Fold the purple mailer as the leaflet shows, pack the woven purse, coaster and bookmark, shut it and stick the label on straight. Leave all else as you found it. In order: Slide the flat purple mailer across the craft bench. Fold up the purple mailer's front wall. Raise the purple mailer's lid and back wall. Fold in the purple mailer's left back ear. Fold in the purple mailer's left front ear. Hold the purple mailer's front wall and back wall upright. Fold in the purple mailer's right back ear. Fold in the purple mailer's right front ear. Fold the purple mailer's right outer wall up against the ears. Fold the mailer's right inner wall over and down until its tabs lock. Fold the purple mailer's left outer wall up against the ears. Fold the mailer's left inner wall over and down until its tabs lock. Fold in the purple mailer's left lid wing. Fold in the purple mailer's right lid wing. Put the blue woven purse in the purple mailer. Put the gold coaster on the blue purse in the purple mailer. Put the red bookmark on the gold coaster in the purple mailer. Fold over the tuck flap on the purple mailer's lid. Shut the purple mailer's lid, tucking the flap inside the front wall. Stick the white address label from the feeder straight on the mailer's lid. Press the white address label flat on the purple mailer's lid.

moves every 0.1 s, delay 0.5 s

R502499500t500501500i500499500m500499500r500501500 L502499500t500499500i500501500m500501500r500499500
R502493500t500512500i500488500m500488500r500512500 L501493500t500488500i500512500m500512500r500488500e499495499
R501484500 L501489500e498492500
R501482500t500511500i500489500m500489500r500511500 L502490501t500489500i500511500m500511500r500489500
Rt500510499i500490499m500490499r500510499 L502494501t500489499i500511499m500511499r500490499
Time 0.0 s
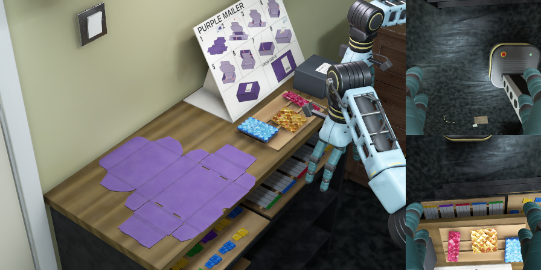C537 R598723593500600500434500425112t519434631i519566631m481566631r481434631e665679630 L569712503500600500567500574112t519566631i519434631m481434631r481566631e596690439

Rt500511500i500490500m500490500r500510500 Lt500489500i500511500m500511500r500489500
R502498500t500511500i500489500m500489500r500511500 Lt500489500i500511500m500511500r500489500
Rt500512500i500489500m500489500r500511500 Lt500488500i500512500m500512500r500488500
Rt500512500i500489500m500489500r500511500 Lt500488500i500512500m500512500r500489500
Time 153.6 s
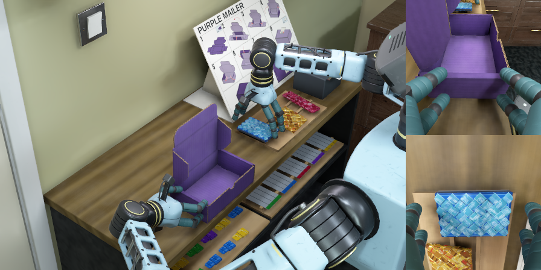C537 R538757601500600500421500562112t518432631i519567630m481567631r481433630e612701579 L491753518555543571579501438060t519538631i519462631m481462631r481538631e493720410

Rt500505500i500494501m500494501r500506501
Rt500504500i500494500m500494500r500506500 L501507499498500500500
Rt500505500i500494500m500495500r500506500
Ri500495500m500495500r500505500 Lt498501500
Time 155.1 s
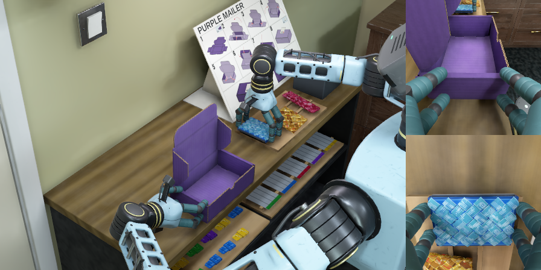C537 R539759601500600500421500562095t518444631i519556631m481556632r481445632e612702579 L491753518555542572579501439060t519538631i519462631m481462631r481538631e493721410

Lt497501500
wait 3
R499500500 Li500500501
R498501500
hold
Lt498501500i500499500
L501508499i500500499
hold
hold
R500488500
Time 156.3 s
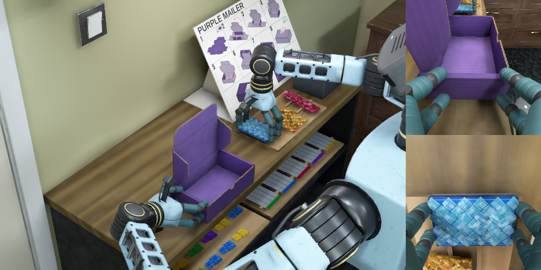C537 R538759601500600500421500562095t518444631i519556631m481556632r481445632e611702578 L491753518555542572579500439060t518538631i519462632m481462631r481538631e493721410

R500475500
R500460499500499500500 Li500500501
R500455497500496500500
R501464490500487500500
R503479482500477499500e505490503
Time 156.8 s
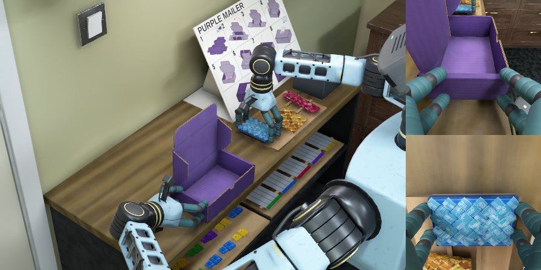C537 R538758601500600500421500562095t518444631i519556631m481556632r481445632e611702578 L491753518556542571579500438060t518538631i519462631m481462631r481538631e493721410

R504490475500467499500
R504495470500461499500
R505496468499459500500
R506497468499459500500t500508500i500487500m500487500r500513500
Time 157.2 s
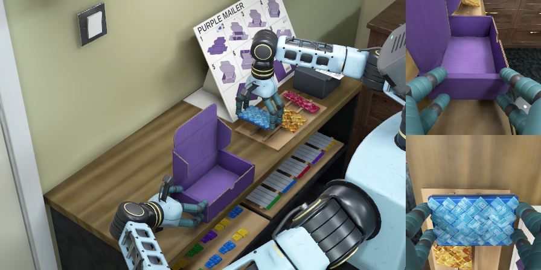C537 R538745600499600500418500557095t518444631i519556631m481556632r481445632e612698580 L491753518556542571579500438060t518538631i519462631m481462631r481538631e493721410

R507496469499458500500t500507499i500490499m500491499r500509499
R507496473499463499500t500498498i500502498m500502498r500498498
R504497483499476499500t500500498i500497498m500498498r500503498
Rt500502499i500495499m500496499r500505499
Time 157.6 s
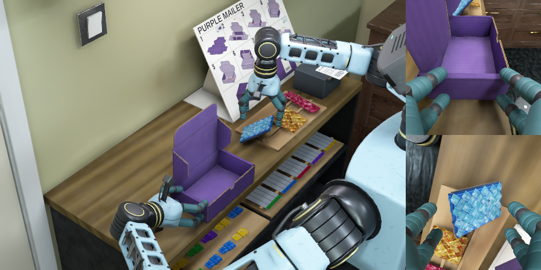C537 R540742591500600501402500519074t518453633i519542633m481543633r481458633e615696581 L491753518556542572579500438060t518538631i519462631m481462631r481538631e493721410

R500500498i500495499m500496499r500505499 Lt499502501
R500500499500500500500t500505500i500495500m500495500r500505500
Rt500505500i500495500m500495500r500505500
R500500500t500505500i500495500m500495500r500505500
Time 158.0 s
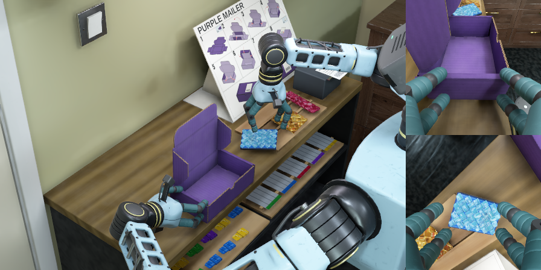C537 R542741581500600500403500476066t518455631i519538632m481538632r481462632e617697581 L491753518556542572579500438060t518538631i519462631m481462631r481538631e493721410

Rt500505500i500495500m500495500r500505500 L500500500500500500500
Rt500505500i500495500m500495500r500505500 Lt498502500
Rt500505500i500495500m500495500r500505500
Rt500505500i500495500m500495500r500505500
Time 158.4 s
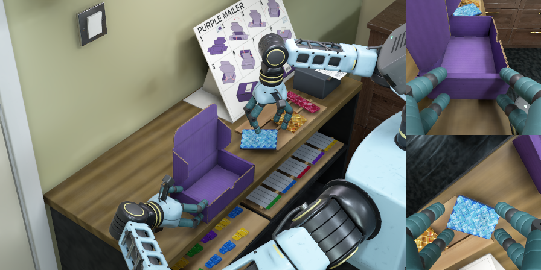C537 R542741581500600500404500473054t518461631i519531631m481533631r481469631e617697581 L491753518556542571578501438060t519538631i519462631m481462631r481538631e493721410

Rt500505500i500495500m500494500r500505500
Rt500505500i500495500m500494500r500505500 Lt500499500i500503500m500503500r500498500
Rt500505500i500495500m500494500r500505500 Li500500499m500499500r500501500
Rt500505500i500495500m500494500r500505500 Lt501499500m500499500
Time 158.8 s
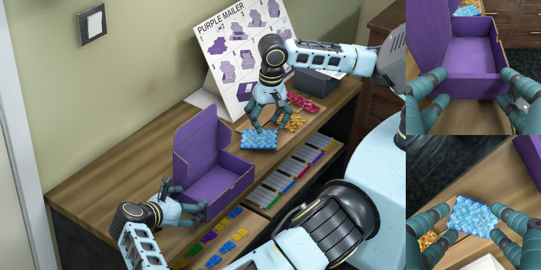C537 R541741581500600500404500473043t518467631i519526631m481527631r481474631e617697581 L490753518556541571578500438061t518539632i519462631m481462631r481538631e493721410

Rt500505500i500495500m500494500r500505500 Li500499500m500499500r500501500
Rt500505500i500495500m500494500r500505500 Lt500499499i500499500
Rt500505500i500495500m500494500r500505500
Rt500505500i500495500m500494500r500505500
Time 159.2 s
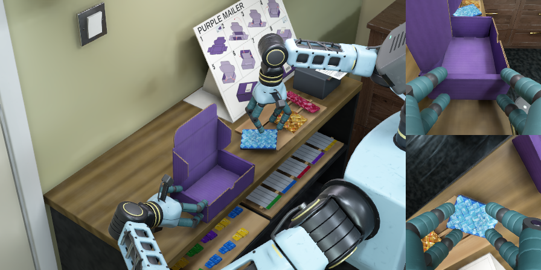C537 R542741581500600500404500473031t518473631i519520631m481521631r481480631e617697581 L490753518556542571579500438059t518539631i519463631m481463631r481537631e493721410

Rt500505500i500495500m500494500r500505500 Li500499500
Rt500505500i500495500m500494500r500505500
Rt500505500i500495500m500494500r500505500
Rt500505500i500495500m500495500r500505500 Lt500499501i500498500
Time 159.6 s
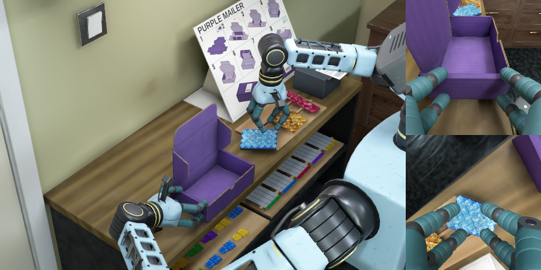C537 R542741581500600500404500473020t518479631i519515631m481514631r481485631e617697581 L491753518556542571578501438059t519538631i519463631m481462631r481538631e493721410

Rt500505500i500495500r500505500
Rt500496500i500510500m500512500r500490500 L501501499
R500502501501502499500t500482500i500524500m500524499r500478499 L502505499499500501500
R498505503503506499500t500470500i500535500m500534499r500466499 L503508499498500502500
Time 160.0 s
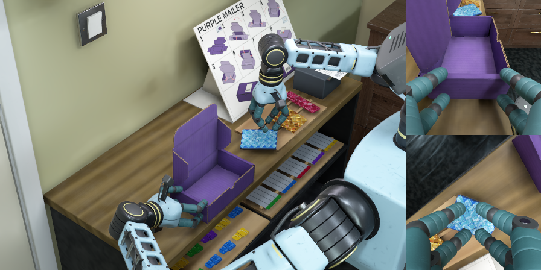C537 R542741581500600500404500474008t518485631i519509631m481508631r481491631e617697581 L491753518556542571579501438059t519538630i519463631m481462631r481538631e493721410

R496510506505510498500t500464500i500540499m500539499r500461499 L502509499
R494513508506514497500t500462499i500541499m500541499r500459499 Lt499501500
R493515510507516496500t500472498i500532498m500532498r500468498 Lt499502500
R492516511507517495500t500483498 Lt499503500i500501501
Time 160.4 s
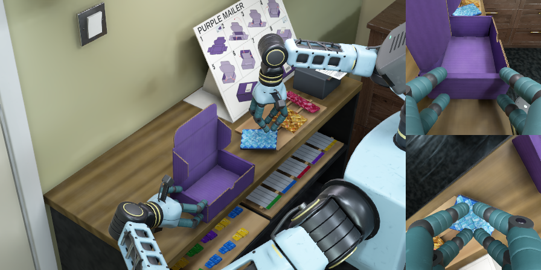C537 R542741581500600500403500474016t518482631i519514632m481515632r481485632e617697581 L491753518556542571578501438059t519537631i519462631m481462631r481538631e493721410

R492516511508517496500 Lt498503500i500501501
R493515510508516496500 Li500501501
R494512508507514497500 Lt498503500i500501501
R495509506505510498500 L502508499497500500500
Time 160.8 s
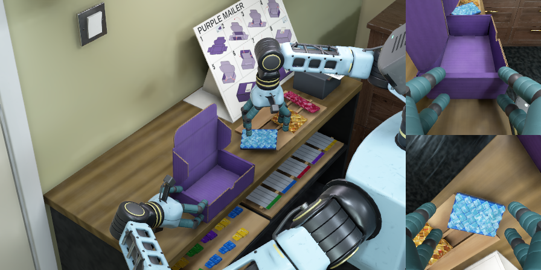C537 R540745584504600506401505488104t518439631i519559632m481559632r481441632e614698580 L491754518556543571578502438059t520536631i519460631m481462631r481538631e493721410

Lt497503500
Li500501500
hold
R500500500500500500500
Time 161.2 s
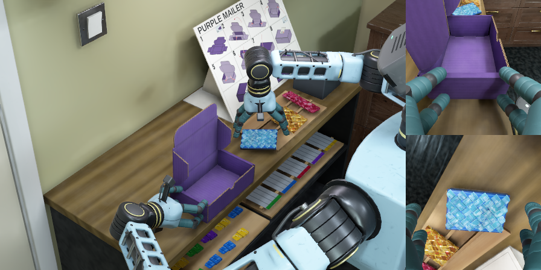C537 R538750587511599513401510508112t518432630i519568630m481568630r481432630e608699578 L491754518555542572578502438059t520537631i519461631m481462631r481538631e493721410

hold
Rt500501500i500499500m500499500r500501500 Lt497504501
R501506500501501500500 Li500502501
R502515502503501500500t500501501i500498501
R502522503504501500500t500503501i500496501m500494501r500507501 Lt497504500
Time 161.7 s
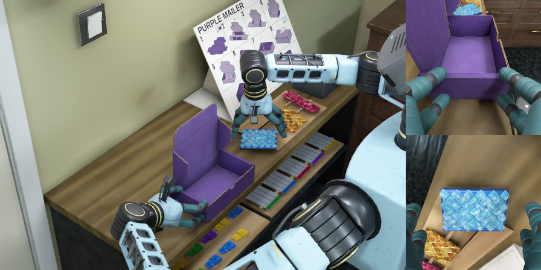C537 R537751588513598515401511513112t518432630i519568630m481568630r481432630e606699577 L491753518555542572579501438060t519537631i519461631m481462631r481538631e493721410

R502524504504501500500t500504501i500495501m500493501r500507501 Li500502500
R502518503503501500500t500505500i500495500r500507500
R502510502t500505500i500496500m500495500r500505500
R501504500501500500500t500505500i500496500m500495500r500505500
Rt500505500i500496500r500506500
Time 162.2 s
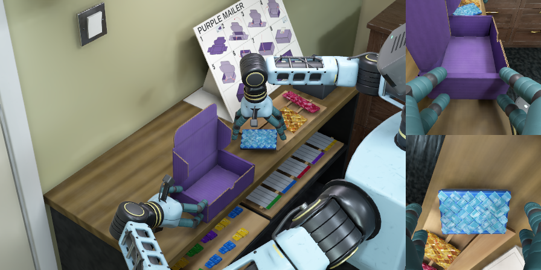C537 R538755589513598517402511514112t518433631i519566631m481566630r481434630e607701577 L491753518556542572579501438059t519538631i519462631m481462631r481538631e493721410

Rt500505500i500496500m500495500r500506500 Lt497504500
Rt500505500i500496500m500501500r500500501
Rt500505500i500501500m500501500r500500501
Rt500503501i500494502m500493502r500509502
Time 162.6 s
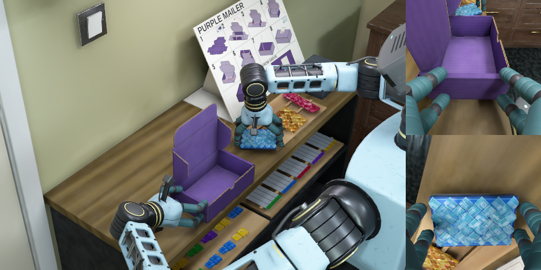C537 R538760590513597519402510516104t518440631i519560631m481558631r481442631e607703577 L491753518556542572579501438059t519538631i519462631m481462631r481538631e493721410

Rt500508502i500485503m500482503r500517502
Rt500513502i500474503m500473502r500525501
Ri500475502
Rt500513501
Ri500477502r500525501 Lt497505500
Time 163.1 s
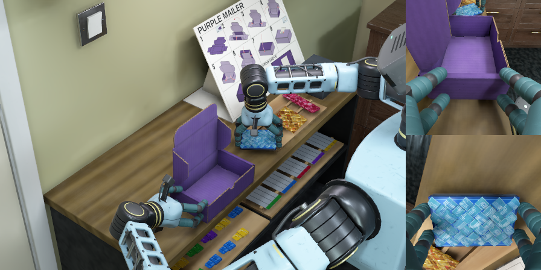C537 R538760590513597520402510515098t518445631i519559631m481559631r481443631e607703577 L491753518556542572579501439060t519538631i519462631m481462631r481538631e493721410

Rm500476501
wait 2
R500492500 Lt498505500
R500484500
R500478499497498502500
R501477497493495504500
R501477496489492506500
R501479495487491507500e514493506
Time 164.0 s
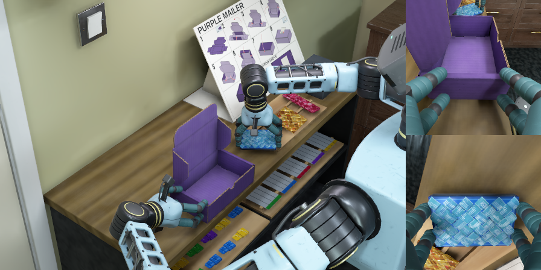C537 R538760590513597520402510515095t518446631i519557632m481556631r481445631e607703577 L491753518556542572579500439060t518538631i519462631m481462631r481538631e493721410

R501483495487492507500e513494505
R501488495489493506500
R500493497493495504500
hold
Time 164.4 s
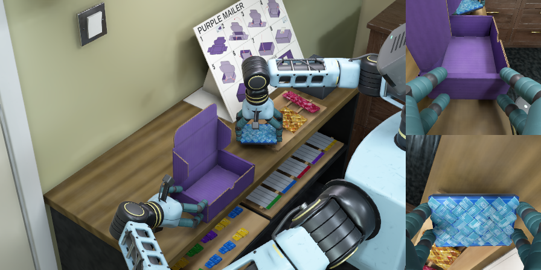C537 R538753589510598515401508512095t518446631i519557632m481556631r481445631e610700578 L491753518556542572579501438060t519538631i519462631m481462631r481538631e493721410

R500499499
R500500499499500500500
hold
hold
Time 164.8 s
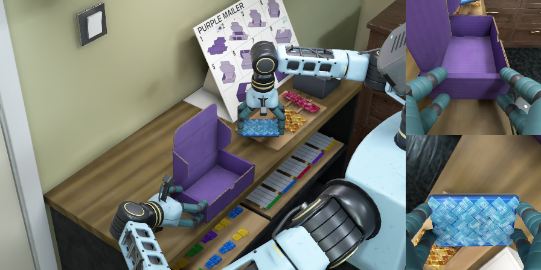C537 R538747587501600502400501501095t518446631i519557632m481556631r481445631e614699580 L491753518555542572579501438060t519538631i519462631m481462631r481538631e493721410

R502497496500494500500 Li500501501
R504493491500487500500
R506488483500477500500
R507485476500468500500 Li500501500
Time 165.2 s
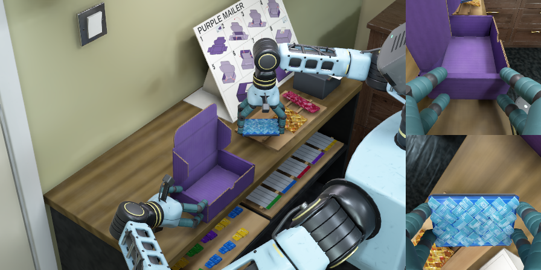C537 R538747587500600500400500500095t518446631i519557632m481556631r481445631e614699580 L491753518555542572579501438060t519538631i519462631m481462631r481538631e493721410

R507485471500463500500
R505487467500462500500
R498491463500464499500
R490496459500468499500 Lt497505500
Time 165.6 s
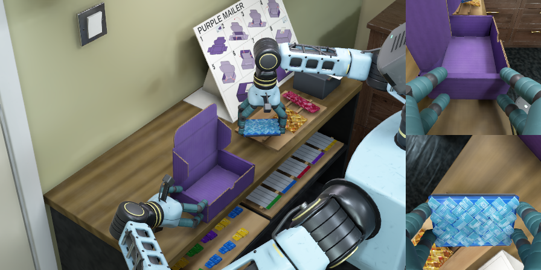C537 R539746585500600500400500491095t518446631i519557632m481556631r481445631e615698580 L491753518555542572579501439060t519538631i519462631m481462631r481538631e493721410

R478500450499472499500e469500491
R468502443499476500500e459500486
R462503443499483500500e452498481
R460504448e452500477
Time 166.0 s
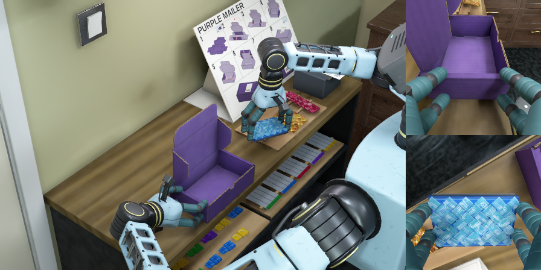C537 R541741575499600500413500451095t518446631i519557632m481556631r481445631e616697581 L491753518555542572579501439060t519538631i519462631m481462631r481538631e493721410

R458503455500496500500
R458503461500499501500
R459506471 Li500500501
R462511480
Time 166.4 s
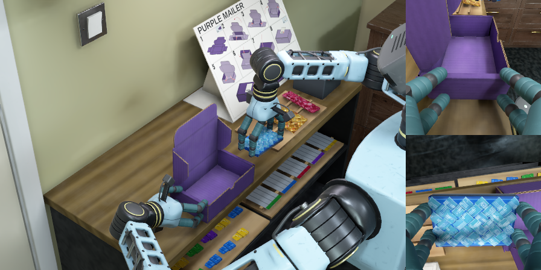C537 R533741558500600500434500425095t518446631i519557632m481556631r481445631e604697577 L491753518556542572579500439060t518538631i519462631m481462631r481538631e493721410

R469523490
R477534498
R486541502
R494542503
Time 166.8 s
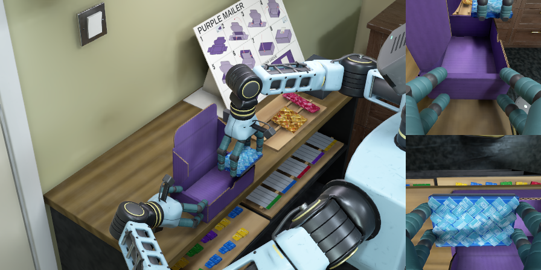C537 R519742543501600500438501421095t518446631i519557632m481556631r481445631e588697567 L491753518556542572579500439060t518538631i519462631m481462631r481538631e493721410

R499535502
R500525502
R501514501
Lt498505500
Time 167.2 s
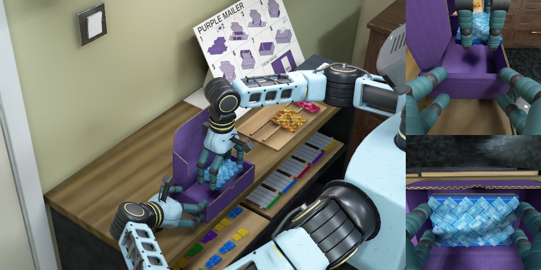C537 R509750539501600500438500421095t518446631i519557632m481556631r481445631e581700560 L491753518555542572579501439060t518538631i519462631m481462631r481538631e493721410

hold
hold
hold
Li500500499
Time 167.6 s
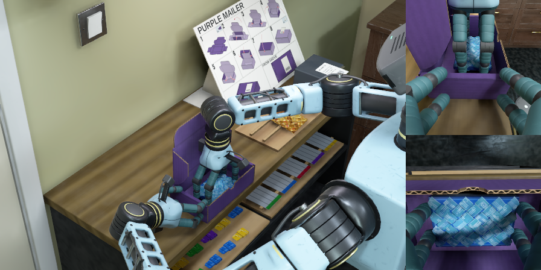C537 R508761540500600500438500422095t518446631i519557632m481556631r481445631e581705559 L491753518555542572579501439060t518538631i519462631m481462631r481538631e493721410

Rt500510501i500484502m500483502r500519501
Rt500503501i500495501m500494501r500506501
Rt500499500i500501500m500501500r500499500
Rt500497500i500503500m500503500r500497500 Li500500501
Rt500495500i500505500m500505500r500495500
Rt500491500i500508500m500507500r500492500
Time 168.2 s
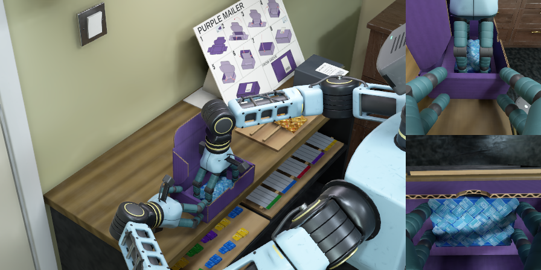C537 R508762540500600500438500422095t518446631i519557632m481556631r481445631e582705559 L491753518556542572579501438060t519538631i519462631m481462631r481538631e493721410

Rt500493500i500505500m500505500r500494500
Ri500501500
R500499500
R500495500 Lt497506501
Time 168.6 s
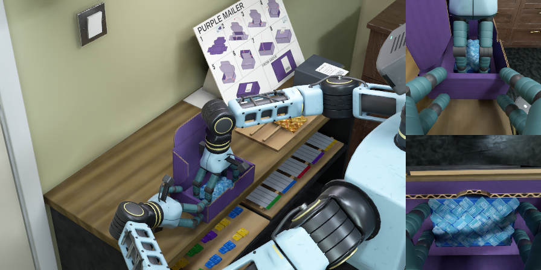C537 R508762540500600500438500422102t518442631i519560632m481559631r481442631e582705559 L491753518556542571579501438060t519538631i519462631m481462631r481538631e493721410

R500488500t500501500
R500471501e498485503
R503456501e500478507 Li500500501
R518451503
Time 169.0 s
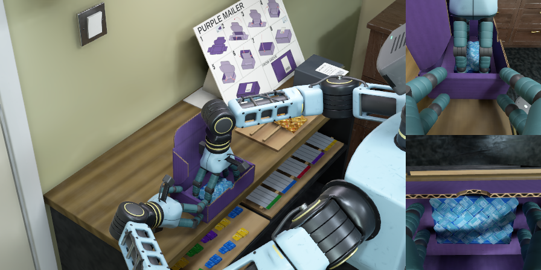C537 R508762540500600500438500422112t518435631i519564632m481564631r481436631e582705559 L491753518556542572579501438060t519538631i519462631m481462631r481538631e493721410

R535457507
R547470520
R551483533t500504500i500496500m500495500r500505500 Lt497506499
R551492545
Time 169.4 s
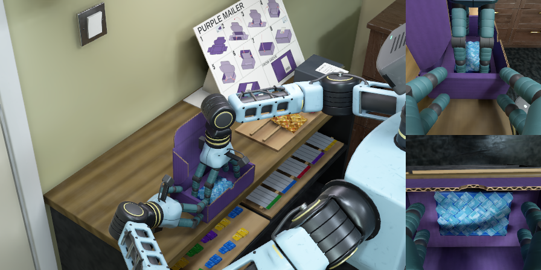C537 R508754540500600500438500422111t518436631i519563632m481564631r481436631e582701560 L490753518556542571579500438060t519538632i519462631m481462631r481538631e493721410

R551496553t500504500m500495500
R547497559501499500500t500504500i500497500m500496500r500504500
R543497565502499501500t500502501m500497501r500503501e554495520 Lt498505500i500499500
R540499569503499502500t500506501i500491502m500490502r500510502e555492516
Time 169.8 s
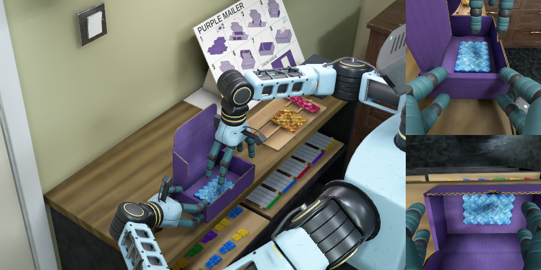C537 R521742545499600500438499422110t518437631i519563632m481564631r481436631e593698571 L491753518556542572579501438059t519538632i519462632m481462631r481538631e493721410

R538500572503499503500t500501500i500499500m500497500r500502500
R538501574504499504500t500506500i500491501m500490501r500509501
R537502576504499504500t500497499i500504499m500504499r500496499
R536503577504498505500t500498499i500503499r500496499
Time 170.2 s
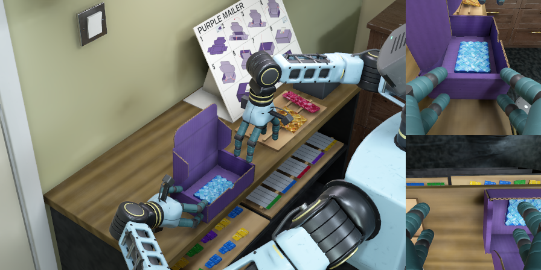C537 R537740564498600501438499421100t518442632i519558632m481558631r481442631e612697580 L491753518555542572579501439060t518538631i519462632m481462631r481538631e493721410

R534503574504498504500
R528503562504499504500i500502499 Li500500499
R521502547504500503500
R512501528
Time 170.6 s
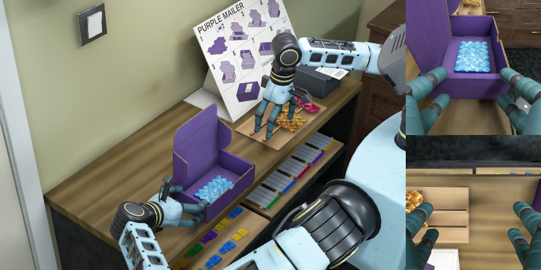C537 R550740589493600504439499420090t518447632i519553633m481551632r481448632e629695583 L491753518555542572579501439060t518538631i519462631m481462631r481538631e493721410

R505500513
R501500503501500500500 Li500500501
R500500500 Lt498506501
hold
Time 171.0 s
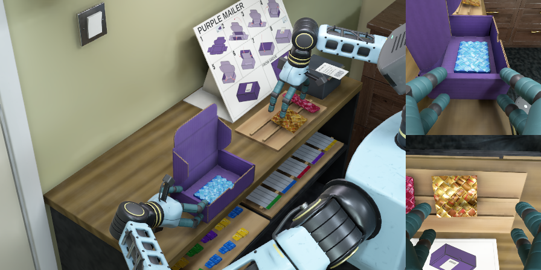C537 R560741611488599507441499419098t518443631i519557632m481556632r481443631e638695582 L491753518556542571579500438060t518538631i519462631m481462631r481538631e493721410

hold
R500513500
R500526500
R500537500
R500540500
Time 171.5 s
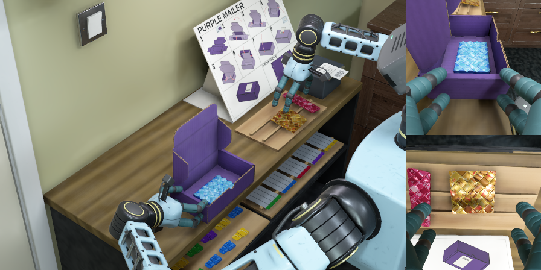C537 R562741615487599509441500419098t518443631i519557631m481557632r481443631e639695582 L491753518556542571579500438060t518538631i519462631m481462631r481538631e493721410

R500537499e499507499
R500530499e499506499
R500519499
Lt498506500
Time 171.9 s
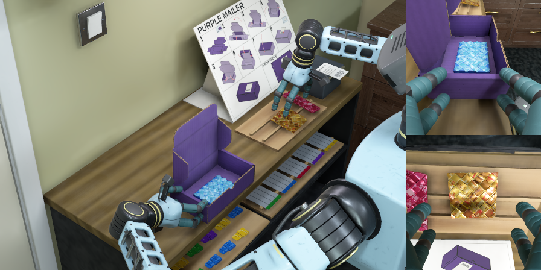C537 R562748615488599509441500419098t518443631i519557631m481557632r481443631e639697582 L491753518556542571578500438060t519538631i519462631m481462631r481538631e493721410

hold
Rt500505500i500496500m500497500r500504500
R500500500
Rt500505500i500496500m500497500r500504500
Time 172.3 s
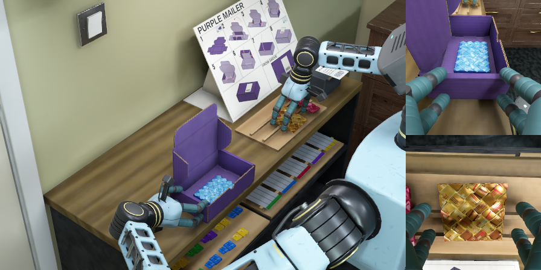C537 R562759615488599509441500419098t518443631i519557631m481557632r481443631e639700581 L491753518556542571578500438060t519538631i519462631m481462631r481538631e493721410

Rt500505500i500496500m500497500r500504500
Rt500505500i500496500m500497500r500504500
Rt500505500i500496500m500497500r500504500
Rt500505500i500496500m500497500r500504500
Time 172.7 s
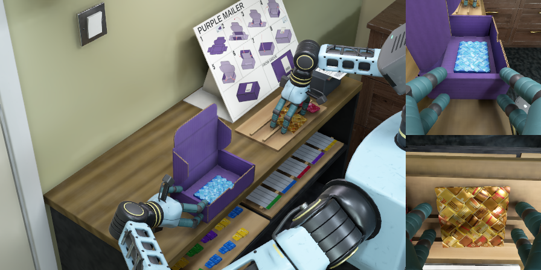C537 R562760615487599509441500419092t518447631i519555631m481555632r481446631e639700581 L491753518556542571579500438060t519538631i519462631m481462631r481538631e493721410

Rt500505500i500496500m500496500r500504500
Rt500505500i500496500r500504500
Rt500500501i500501500m500496500r500504500
Rr500504500
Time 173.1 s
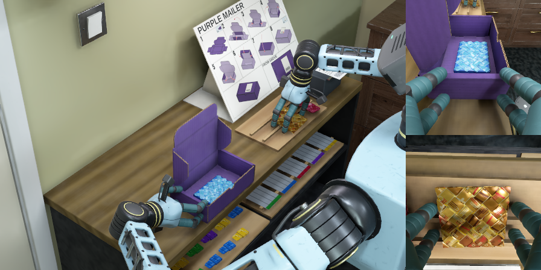C537 R562760615487599509441500419082t518452631i519551631m481552632r481450631e639700581 L491753518556542571579501438060t519538631i519462631m481462631r481538631e493721410

Rm500501500r500504500
Ri500499500m500499500r500501500
Rt500505499i500491500m500492500r500508500
Rt500509499i500484500m500484500r500514499
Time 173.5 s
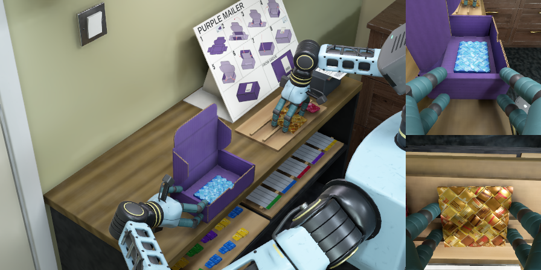C537 R562760615487599509441500419078t518455631i519549631m481549631r481454631e639700581 L491753518556542571579501438060t519538631i519462631m481462631r481538631e493721410

Rt500511499i500481500m500481500r500518499
hold
hold
hold
hold
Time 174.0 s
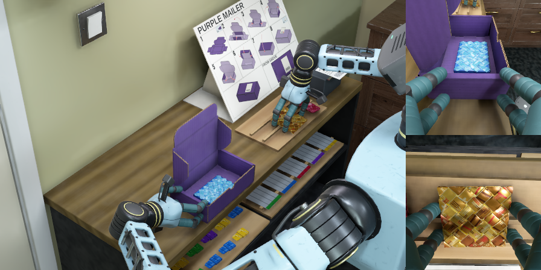C537 R562760615488599509441500419076t518456631i519548631m481548631r481456631e639700581 L491753518556542571579501438060t519538631i519462631m481462631r481538631e493721410

Lt498507499
hold
hold
Lt498506500i500500501
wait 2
R500493499
R499485499 Lt498506501
R498476497498501497500
